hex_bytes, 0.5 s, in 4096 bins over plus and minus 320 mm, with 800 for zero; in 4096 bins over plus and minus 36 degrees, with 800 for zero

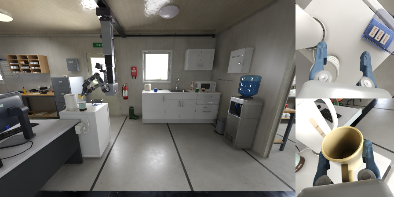R -1214 395 1873, -63 37 -68, -74 0 68, 71. L -1032 338 1702, -34 86 38, 86 12 50, 72. Base. Camera 1425, 0 24 97, 100 0 0

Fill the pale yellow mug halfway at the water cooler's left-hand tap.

76B6F05AD75B803839239800800800800800800000800800800
